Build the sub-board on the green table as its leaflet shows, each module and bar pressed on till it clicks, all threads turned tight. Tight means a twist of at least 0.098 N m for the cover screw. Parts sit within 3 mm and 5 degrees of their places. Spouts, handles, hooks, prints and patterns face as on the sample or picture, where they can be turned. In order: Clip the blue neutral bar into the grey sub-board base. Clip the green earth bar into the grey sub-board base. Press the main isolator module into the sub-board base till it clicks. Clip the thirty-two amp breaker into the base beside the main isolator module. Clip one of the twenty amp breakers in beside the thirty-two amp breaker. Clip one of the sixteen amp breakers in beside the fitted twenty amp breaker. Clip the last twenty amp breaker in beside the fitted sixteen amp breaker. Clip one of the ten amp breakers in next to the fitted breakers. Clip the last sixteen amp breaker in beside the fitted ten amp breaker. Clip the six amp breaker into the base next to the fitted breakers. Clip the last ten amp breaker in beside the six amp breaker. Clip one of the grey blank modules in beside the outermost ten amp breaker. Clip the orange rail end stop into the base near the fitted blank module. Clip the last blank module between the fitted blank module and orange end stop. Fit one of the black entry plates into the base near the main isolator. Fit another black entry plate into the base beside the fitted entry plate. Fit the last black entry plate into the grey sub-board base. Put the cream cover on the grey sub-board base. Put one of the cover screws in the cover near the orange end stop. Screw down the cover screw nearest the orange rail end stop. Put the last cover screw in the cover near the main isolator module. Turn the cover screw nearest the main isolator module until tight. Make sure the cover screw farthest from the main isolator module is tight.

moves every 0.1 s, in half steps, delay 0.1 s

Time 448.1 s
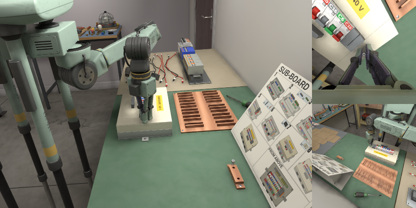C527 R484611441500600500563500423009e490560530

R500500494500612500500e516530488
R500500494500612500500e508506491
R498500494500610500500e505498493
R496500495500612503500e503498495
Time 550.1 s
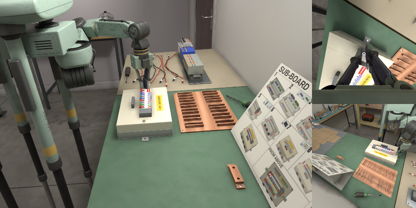C527 R481611509500600500596500526009e407558560

R507500499499614498500e519550513
R507500496500616500500e517518507
R507500496500616500500e514506504
R506500495499614498500e503494500
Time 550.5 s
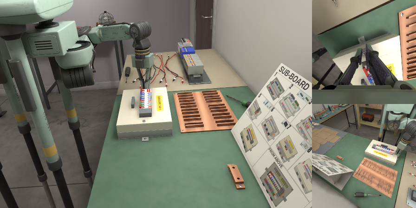C527 R482611509499600500584501446009e411564562

R506500495499614498500e504502502
R502500493499610498500e507510502
R502500493500600500500e504498502
R500500494500578500500e503494500
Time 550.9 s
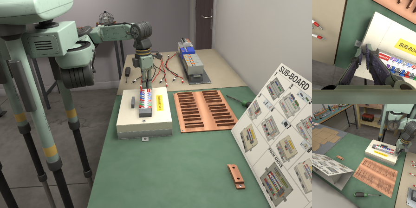C527 R483611508500600500522500402009e412564562

R500500497500552500500
R500500497499530498500
hold
hold
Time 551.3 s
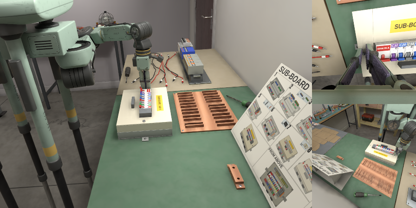C527 R483611508501600500488500401009e412566562

hold
R500500500498500501510
R500500500498500501507
hold
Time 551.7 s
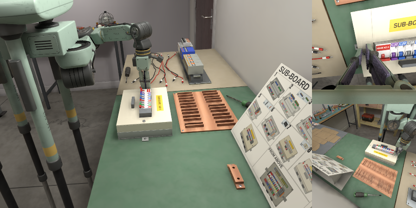C527 R483611508500600500488500401013e412566562

hold
R500502500500492500500
R500500503500480500500
R500500503501464502500e490478498
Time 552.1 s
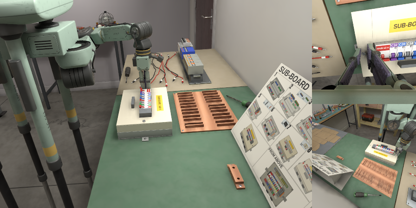C527 R483611508500600500494500400016e412565562

R500500503500448500500
R500500503500448500500
R500500503500460500500e490480495
R498502501500478500484
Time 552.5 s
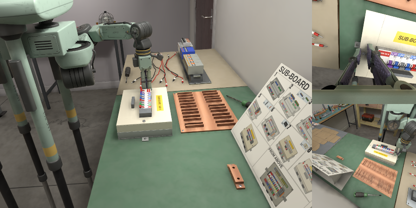C527 R483611508500600500527500404016e410561561

R500502500500490500500
hold
hold
hold
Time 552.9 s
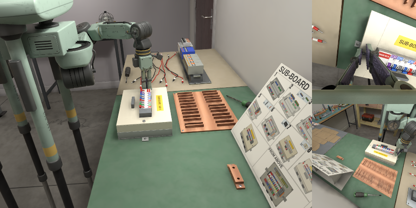C527 R483611508500600500531500405010e410560561

hold
hold
hold
hold
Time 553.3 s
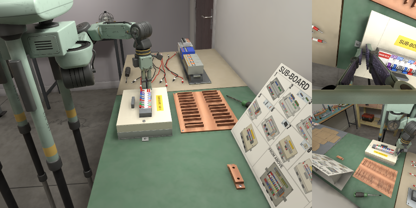C527 R483611508500600500531500405009e410560561

hold
R502500499500510500500
R502500499500520500500
R502500499500526500500
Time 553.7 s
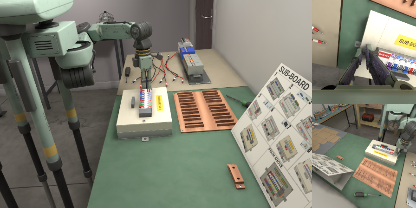C527 R483611508500600500525500403009e410561561

R500500497500526500500
R500500497499524498500e501510502
R500500497499522498500
R502500499500514500500
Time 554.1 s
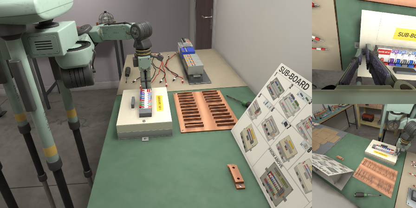C527 R483611508500600500508500400009e411563561

hold
R500500500
hold
R500500500500502500510
R500500500500502500507
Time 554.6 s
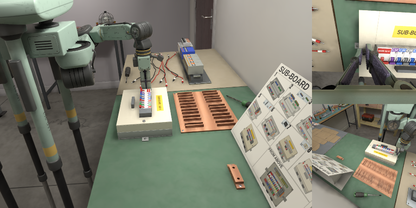C527 R483611508500600500506500400009e412563561

hold
hold
hold
hold
R500486500
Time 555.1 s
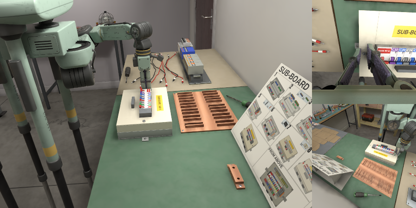C527 R483611508500600500505500400016e412563561

R500470497500498500500
R507446486500492500500e514462495
R516434470500484500500e532440491
R530440440500468500500e561418481
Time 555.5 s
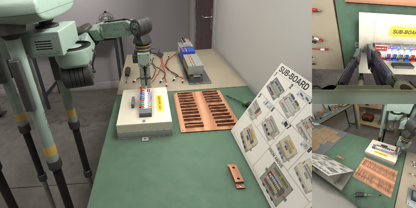C527 R484603506500600500509500400016e415556560

R539460411500452500500e584408472
R540476391500440500500e610430471
R531488383500436500500e629468472
R517500379500434500500e635494472
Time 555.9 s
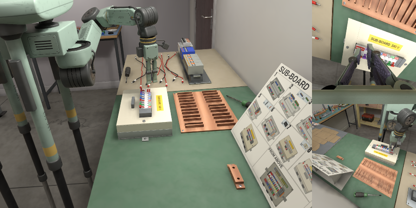C527 R491595487500600501543501410016e437542555

R504508380499434498500e634510465
R490512379499434498500e629510454
R477516382498436501500e624510442
R465522390498440501500e616514436
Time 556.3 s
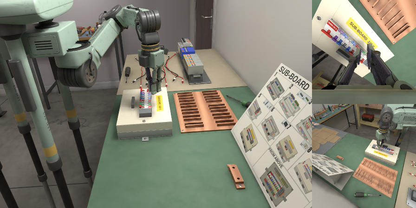C527 R491596462500600501579500439016e464542545

R460530397499444498500e610520431
R467538425499458498500e575512443
R474544451498472501500e552518460
R486540478498486501500e534530481
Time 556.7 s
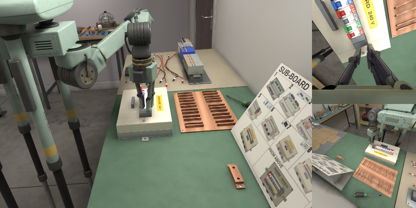C527 R484603443500600501596500470016e482545532

R495528494e521536497
R500514500e510524502
hold
hold
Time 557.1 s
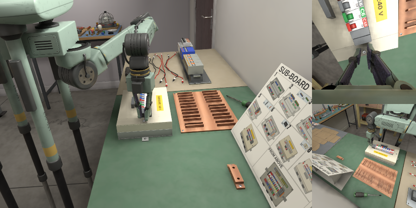C527 R483608441500600500597501474016e485550532

R500500500
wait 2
R500506500
R500512500
R500514500
R500512500
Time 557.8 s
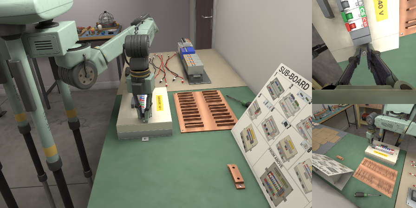C527 R483610441499600500597501474016e485551532

R500508500
hold
R500502500499500498484
hold
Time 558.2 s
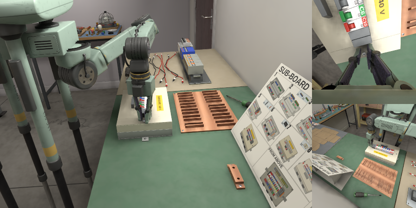C527 R483611441500600500597500474016e485551532

R500500500500500500500
R500500500
hold
hold
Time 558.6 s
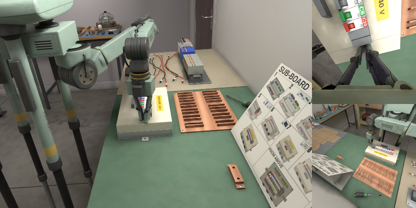C527 R483611441500600500597500474009e485551532

hold
hold
hold
hold
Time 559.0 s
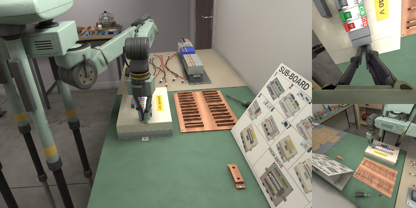C527 R483611441500600500597500474009e485551532

R500500500500510500500
R500500500500520500500
R500500500500524500500
R500500500500524500500
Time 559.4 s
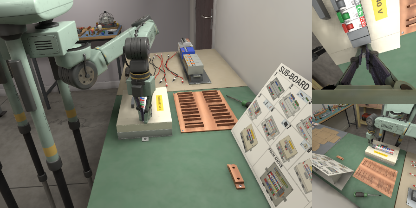C527 R483611441500600500594500466009e486553532

R500500500500526500500
R500500500500526500500e503506497
R500500500
R500500500501506502500
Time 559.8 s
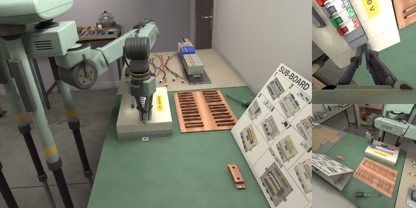C527 R484611441501600500587499451009e487554532

hold
hold
R500500500500502500510
R500500500500502500507
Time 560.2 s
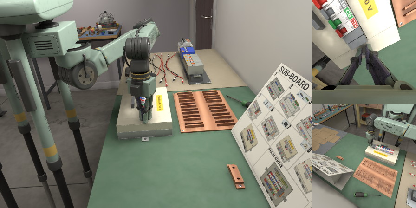C527 R484611441500600500587500450009e487554531

R500500500500500500500
hold
hold
hold
R500490500
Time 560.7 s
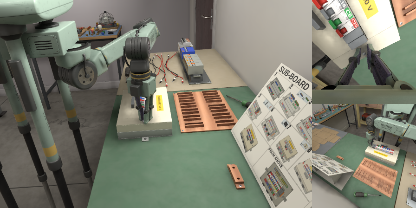C527 R484611441500600500587500450016e487555531

R500474500
R500448500
R500426500
R500412500e491462492
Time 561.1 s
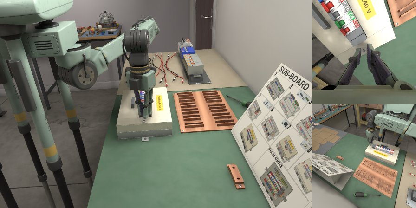C527 R484601441500600500587500450016e486551531

R500408500e488458492
R500418500e489462491
R500438500e493474492
R500458500e496482493
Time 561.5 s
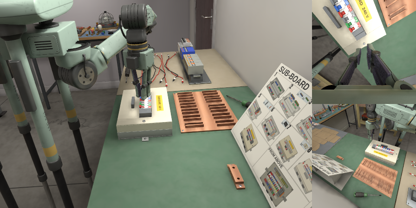C527 R484584441500600500587500450016e484544529

R500474500e499488496
hold
hold
hold
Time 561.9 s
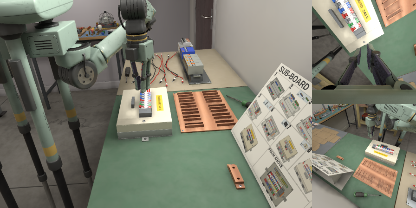C527 R483581441500600500587500450016e484542529

hold
hold
hold
hold
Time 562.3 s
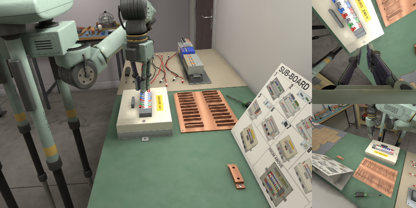C527 R484581441500600500587500450016e484542529

hold
hold
hold
hold
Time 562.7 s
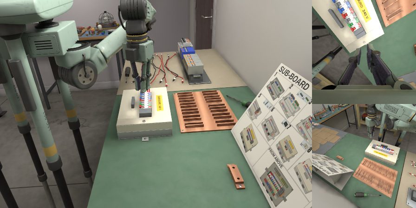C527 R484581441500600500587500450016e484542529

done
